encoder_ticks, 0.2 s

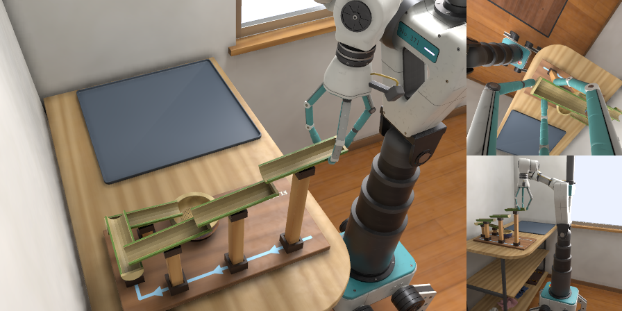R joints 112 14 -74 132 116 -93 122, 301 83 1098, 3 0 -100, 100 -2 3, 46, tips 0 -29 199, 25 15 200, -25 15 200. Torso joints 340. Base. Camera 731 590 1726, -28 -64 -71, -92 40 0
3322,2212,1201,3552,3369,992,3439,46,0,-29,199,25,15,200,-25,15,200,340,0,0,2048

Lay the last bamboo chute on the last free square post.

3313,2214,1189,3568,3349,1001,3445,30,0,-27,199,17,13,198,-17,12,198,340,0,0,2048
